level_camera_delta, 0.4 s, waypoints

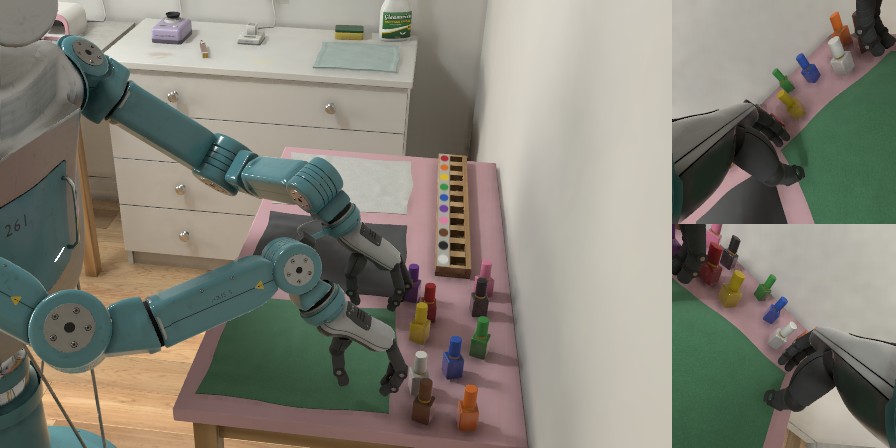R 63 763 864, 0 100 0, 99 0 -13, 44, tips 15 17 124, 21 76 125, 4 76 126. L 85 765 1062, 0 100 0, -99 0 13, 44, tips 15 -17 125, 21 -76 125, 4 -76 125. Base. Camera 1560, 1 51 86, 100 -3 0

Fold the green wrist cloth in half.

R508517498500501499499t500501501i500500501m500500500 L507516499500499499501t500500500i500500500m500500500
